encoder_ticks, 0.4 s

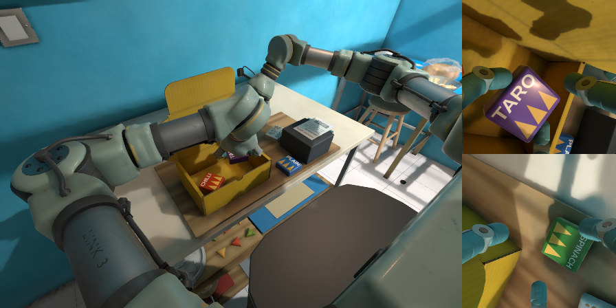R joints 83 39 -77 71 -97 89 -80, 618 -171 97, 8 57 -82, -11 -81 -57, 78, tips 0 -41 147, 43 25 147, -43 25 147. L joints 87 17 -85 120 -157 103 41, 489 -50 109, 50 -28 -82, 71 -41 58, 58, tips 0 35 145, 35 -17 146, -35 -17 146. Torso joints 292. Base. Camera 110 213 503, 62 -40 -67, -56 -83 -3
2992,2486,1176,2854,944,3059,1142,78,0,-41,147,43,25,147,-43,25,147,3034,2241,1085,3414,267,3214,2516,58,0,35,145,35,-17,146,-35,-17,146,292,0,0,2048

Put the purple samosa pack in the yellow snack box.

2955,2480,1179,2853,942,3023,1147,86,0,-51,146,44,26,147,-45,26,147,3001,2238,1004,3384,236,3123,2573,44,0,35,145,27,-15,144,-26,-15,145,289,0,0,2048
